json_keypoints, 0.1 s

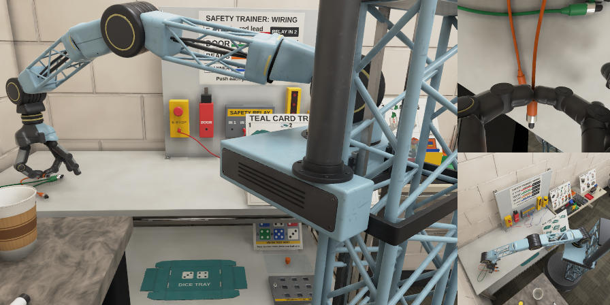R 815 494 65, -5 -3 -100, 18 -98 2, 0, tips 0 -12 158, 30 94 176, 0 9 160, -30 95 176. Camera -358 591 474, 77 -56 -30, -58 -81 1
{"arm": {"points": [820.7, 497.4, 184.6, 813.4, 504.1, 64.6, 817.1, 484.4, 64.9], "thumb": [0.0, -12.4, 157.9], "index": [30.3, 94.5, 175.7], "middle": [0.0, 8.7, 160.4], "ring": [-30.3, 94.7, 176.0]}}

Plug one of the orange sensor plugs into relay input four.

{"arm": {"points": [814.2, 481.8, 195.6, 806.7, 486.8, 75.5, 811.5, 467.4, 76.0], "thumb": [0.0, 2.6, 147.9], "index": [30.3, 95.5, 175.7], "middle": [0.0, -14.8, 143.9], "ring": [-30.3, 95.6, 175.8]}}
